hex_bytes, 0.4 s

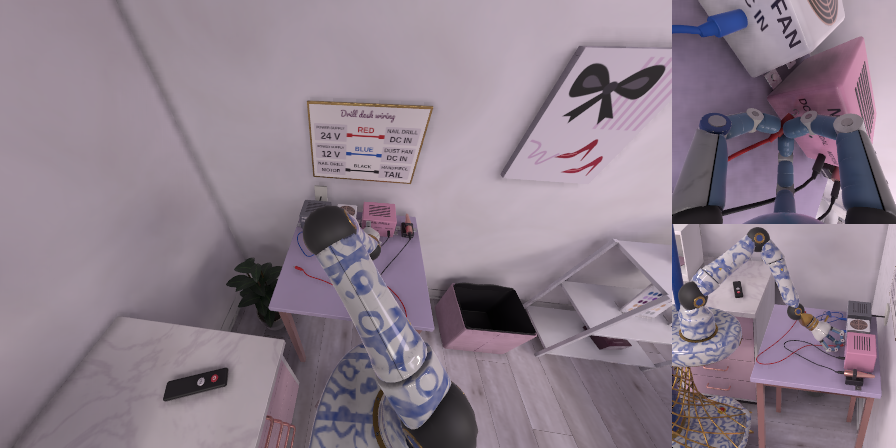R 133 709 631, 12 60 79, 89 -42 18, 6, tips 0 -13 133, 7 4 128, -10 8 133. Base. Head 4 46. Camera 743, 0 72 70, 100 0 0

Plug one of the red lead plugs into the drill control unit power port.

7FE80E827800800800FFF800800800800800800800800800800800800800800
